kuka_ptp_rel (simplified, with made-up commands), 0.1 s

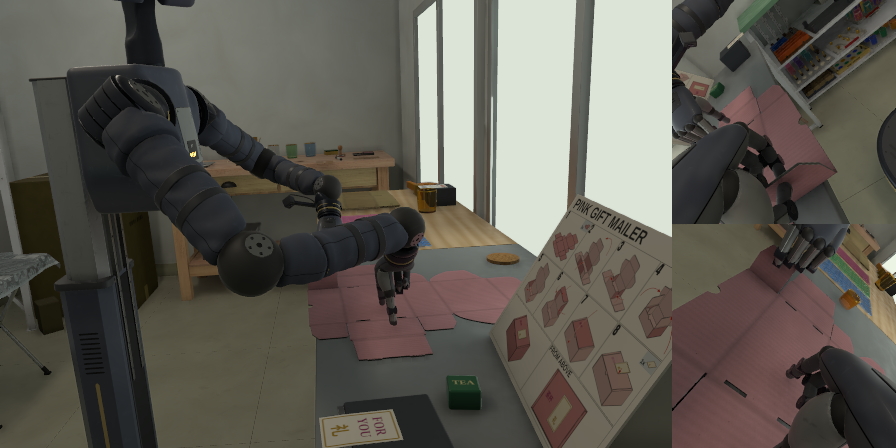R joints 41 29 -52 83 80 -72 -61, 502 -90 25, 0 0 -100, -8 100 0, 64, tips 15 -8 124, 15 100 126, 6 43 74, -10 40 66, -22 40 59. L joints 40 53 -68 112 86 -50 -48, 382 114 44, 0 -9 -100, 1 100 -9, 0, tips 18 -38 107, 20 -52 106, 6 -45 63, -10 -42 56, -22 -42 51. Torso joints 739. Base. Camera 380 -1100 442, 3 97 -22, 100 -4 -6

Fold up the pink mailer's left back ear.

R: PTP_REL {A1 0.49, A2 -1.06, A3 -0.27, A4 -1.90, A5 0.16, A6 -0.19, A7 -1.45}
R: GRIP(64.5)
L: PTP_REL {A1 0.00, A2 -0.01, A3 0.01, A4 -0.05, A5 0.05, A6 -0.01, A7 -0.06}
L: SET_thumb({thumb_x -1.0, thumb_y 8.0, thumb_z 4.5})
L: SET_index({index_x -0.6, index_y -5.5, index_z 4.0})
